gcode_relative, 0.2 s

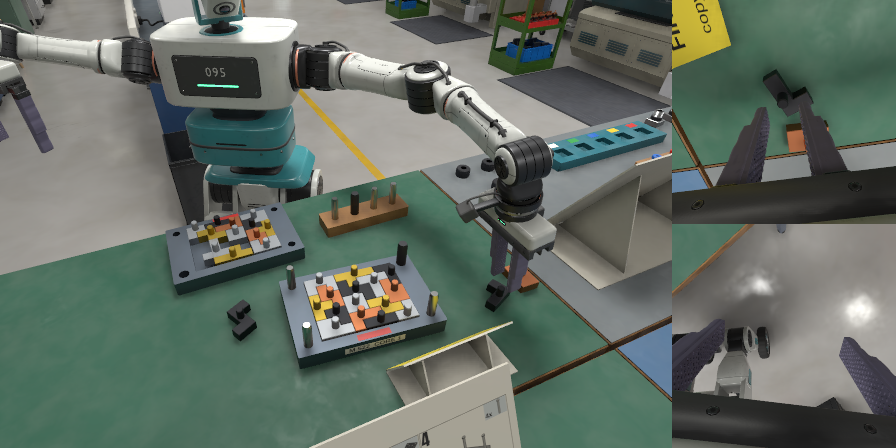R 360 -371 218, 0 0 -100, -26 -97 1, 128. L 498 640 69, -9 15 -98, -87 -50 1, 34. Base. Camera 1080 416 638, -77 -12 -63, -14 99 -2

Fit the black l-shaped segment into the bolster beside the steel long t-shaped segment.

T2 G91 G1 X-0.5 Y0.4 Z-2.7
